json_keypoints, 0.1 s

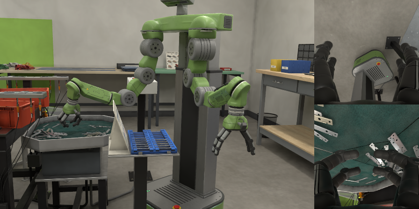R 522 -396 61, 1 -34 -94, 100 4 0, 24, tips 19 -20 131, 18 20 130, -18 19 130, -18 -20 130. L 245 540 114, 0 0 -100, 83 -56 0, 126, tips 18 74 147, 18 -74 147, -18 -74 147, -18 74 147. Base. Camera 1234 1228 514, -63 -75 -18, -77 64 2
{"right": {"points": [520.8, -354.9, 173.7, 500.3, -396.9, 61.0, 544.4, -395.2, 61.0], "thumb": [18.8, -20.0, 130.8], "index": [18.4, 20.1, 130.5], "middle": [-18.4, 19.4, 130.0], "ring": [-18.4, -20.0, 130.2]}, "left": {"points": [245.2, 539.8, 233.9, 306.0, 498.9, 114.0, 184.9, 580.6, 113.8], "thumb": [18.4, 74.0, 146.6], "index": [18.4, -74.1, 146.5], "middle": [-18.4, -74.1, 146.5], "ring": [-18.4, 74.1, 146.5]}, "base": [0.0, 0.0, 0.000]}

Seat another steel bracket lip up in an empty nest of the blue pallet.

{"right": {"points": [544.3, -423.2, 171.3, 517.3, -462.4, 58.9, 561.5, -467.5, 58.8], "thumb": [18.8, -20.7, 130.5], "index": [18.4, 19.5, 130.7], "middle": [-18.4, 18.6, 130.0]}, "left": {"points": [245.1, 539.9, 234.0, 305.8, 499.0, 114.0, 184.7, 580.7, 113.9]}}
